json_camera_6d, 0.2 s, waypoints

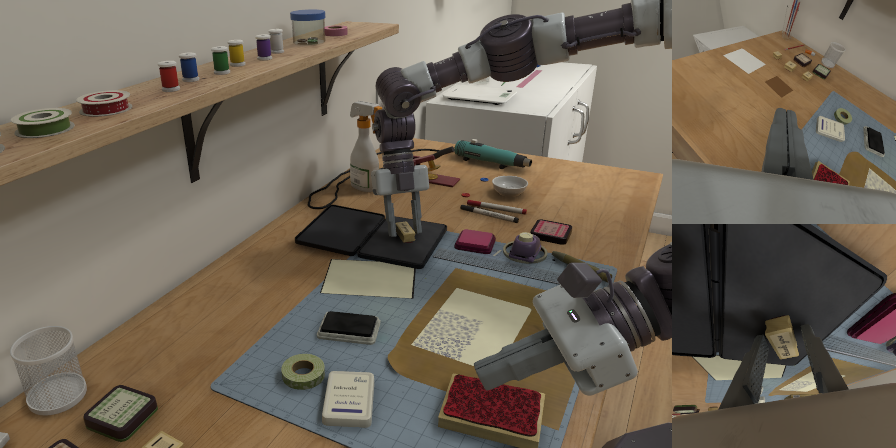R 145 21 1277, 11 99 8, 98 -12 18, 44. L 137 155 608, -88 44 18, -4 -45 89, 0. Camera 1370, -3 -89 -45
{"right": {"position": [0.145, 0.021, 1.277], "rotation": [-0.192, -0.062, 0.979, 0.975, -0.122, 0.184], "gripper": 0.044}, "left": {"position": [0.137, 0.155, 0.608], "rotation": [-0.469, -0.782, -0.410, -0.039, -0.445, 0.895], "gripper": 0.000}}

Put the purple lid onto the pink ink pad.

{"right": {"position": [0.144, 0.008, 1.270], "rotation": [-0.192, -0.063, 0.979, 0.975, -0.127, 0.184], "gripper": 0.050}, "left": {"position": [0.137, 0.156, 0.607], "rotation": [-0.469, -0.782, -0.411, -0.039, -0.446, 0.894], "gripper": 0.000}}
